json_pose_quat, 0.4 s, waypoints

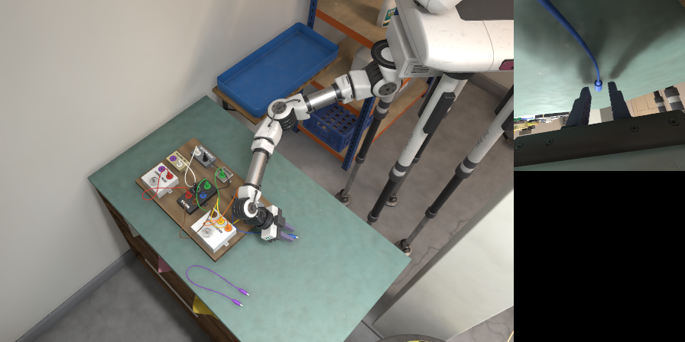R 565 411 22, -70 10 -71, -13 -99 -1, 28. Base. Camera 741 1018 1385, -5 -54 -84, -100 5 2
{"arm": {"position": [0.565, 0.411, 0.022], "rotation": [0.029, -0.922, 0.061, 0.382], "gripper": 0.028}, "base": [0.000, 0.000, 0.000]}

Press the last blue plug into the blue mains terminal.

{"arm": {"position": [0.565, 0.411, 0.011], "rotation": [0.029, -0.922, 0.062, 0.381]}}
